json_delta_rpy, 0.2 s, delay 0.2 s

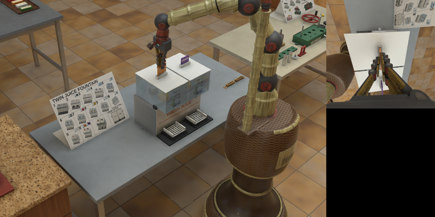R 472 328 419, 12 -9 -99, 99 2 12, 4. Base. Camera -982 1626 1616, 59 -53 -61, -66 -75 1

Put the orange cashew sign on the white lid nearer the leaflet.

{"arm": {"position": {"x": -1.4, "y": -0.4, "z": -0.9}, "grip": 0.00}}
